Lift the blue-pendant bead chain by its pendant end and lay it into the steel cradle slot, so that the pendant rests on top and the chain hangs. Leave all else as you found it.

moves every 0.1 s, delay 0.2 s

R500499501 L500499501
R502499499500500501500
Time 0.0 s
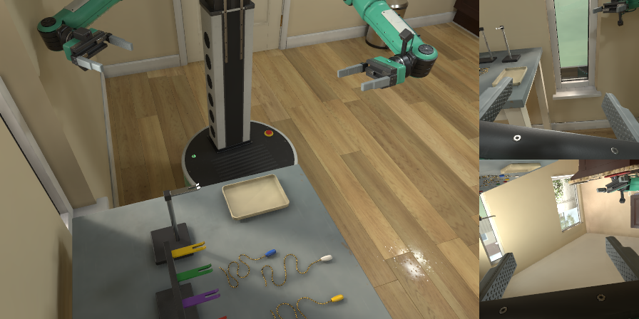C546 R419624466589506456545499590110e416600569 L574635457405509469472527592110e597612561

R504498496499501502495
R509495491499501504500
R514493484499502507496
R520491477498502511500
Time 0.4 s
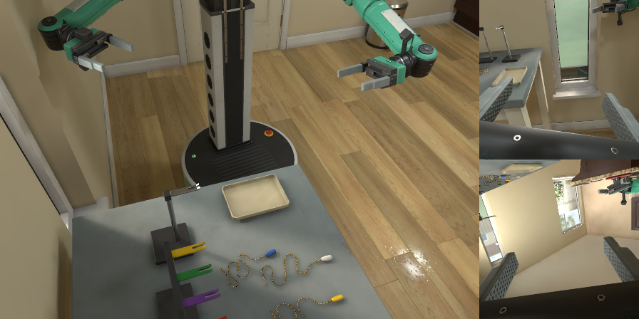C546 R421623465589508455545501589105e416600569 L574635457405509469472527592110e597612561

R526488470497503514495
R528486466496503516500
R529486465497503517495e502508485
R528487466497502518500e499508481
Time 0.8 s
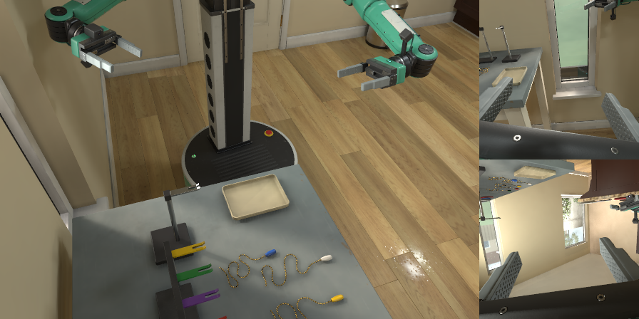C546 R431619453585522451547512587096e417602567 L574635457405509469472527592110e597612561

R527487466497502519496e494508478
R527486467497502519500e491508473
R526487468498501518495e491508468
R525487468498500518500e491508461
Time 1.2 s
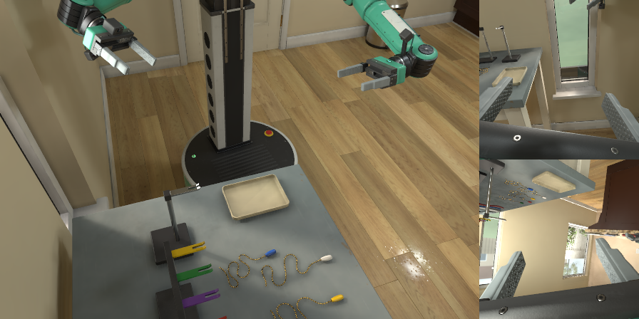C546 R444613438574542447544530585087e417605559 L574635457405509469472527592110e597612561

R524487470499500518495e492508456
R525487470499499518500
R524487470500499518496
R523487470500499519500
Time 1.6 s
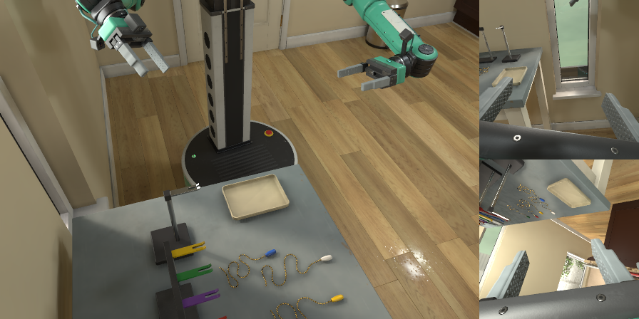C546 R456608424560559446533543584077e413609542 L574635457405509469472527592110e597612561

R523487471500498519495
R524487471501497518500
R524486471502497518495
R523486472503497518500
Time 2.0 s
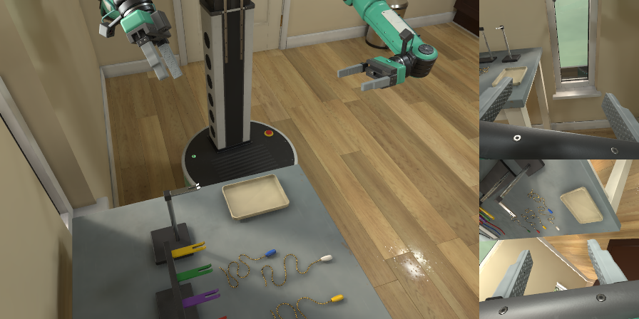C546 R467603410543574447517550585068e412610517 L574635457405509469472527592110e597612561

R523486471503497518496
R523486471503496517500
R524485472504496517495
R524485471504496517500
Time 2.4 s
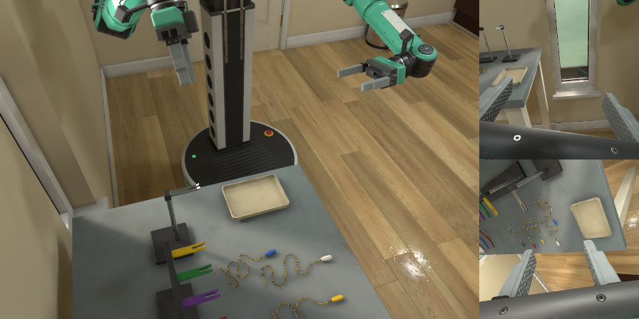C546 R477598397523585452499550587059e417605488 L574635457405509469472527592110e597612561

R524485471505495517495
R524485471506495516500
R525484471506495516496
R526484471506495516500e536464458
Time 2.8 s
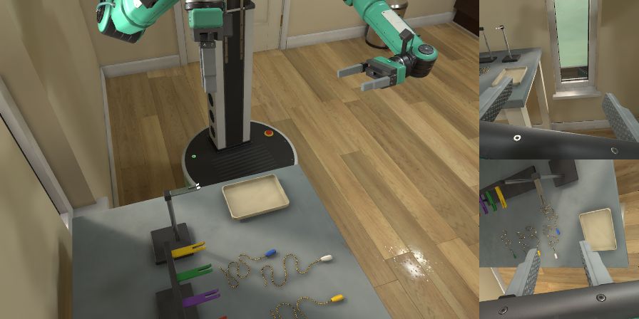C546 R488592383502591459481541589049e429594463 L574635457405509469472527592110e597612561

R526483469507495516495e539460460
R527483468508495515500e544457464
R528482468508495514495
R529482468508495514500
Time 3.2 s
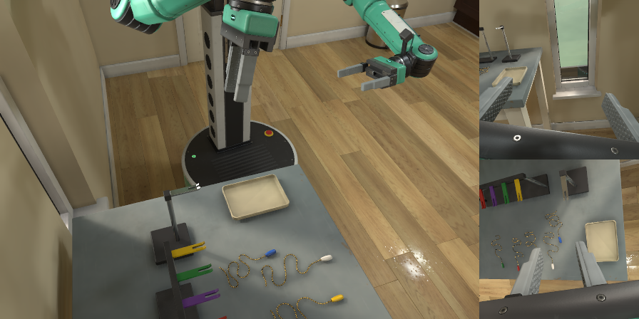C546 R500585369481593468465524591040e446579444 L574635457405509469472527592110e597612562

R528482468508495513496
R525484473506496510500
R521487478504498506495
R515491485
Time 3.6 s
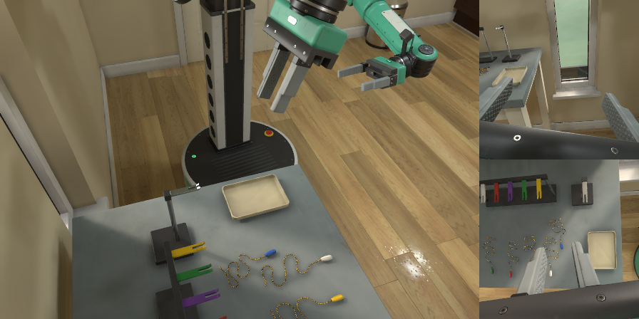C546 R513577355463590478456504590031e468557433 L574635457405509469472527592110e597612562

R509494491500499500500
R504498496
hold
hold
